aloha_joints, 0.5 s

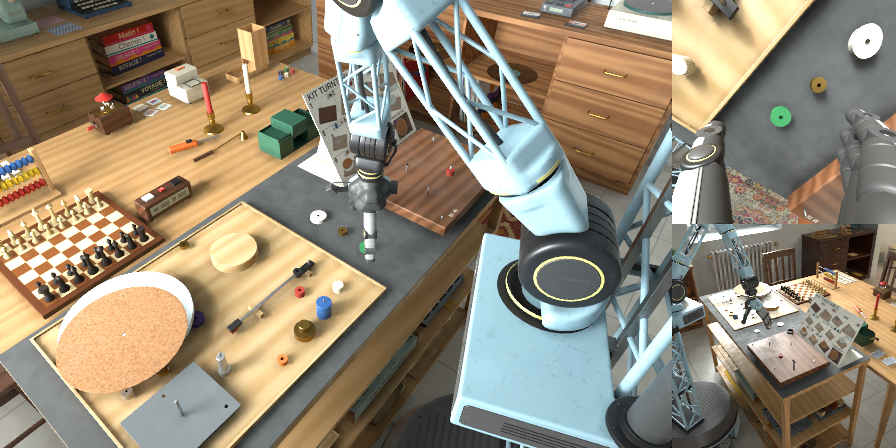R joints 0 38 -39 134 62 23 -22, 442 -270 895, 2 -6 -100, 35 -93 7, 152, tips 0 -92 177, 30 90 178, 0 89 178, -30 90 178. Torso joints 558. Base. Camera 223 590 1709, 25 -70 -67, -95 -32 -1
[0.001, 0.657, -0.676, 2.346, 1.081, 0.399, -0.379, 1.00, 0.000, -0.092, 0.177, 0.030, 0.090, 0.178, 0.000, 0.089, 0.178, -0.030, 0.090, 0.178, 0.558, 0.000, 0.000, 0.000]

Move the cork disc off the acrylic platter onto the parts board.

[-0.221, 0.624, -0.741, 2.327, 0.841, 0.336, -0.424, 0.81, 0.000, -0.075, 0.176, 0.030, 0.071, 0.178, 0.000, 0.070, 0.178, -0.030, 0.071, 0.178, 0.558, 0.000, 0.000, 0.000]
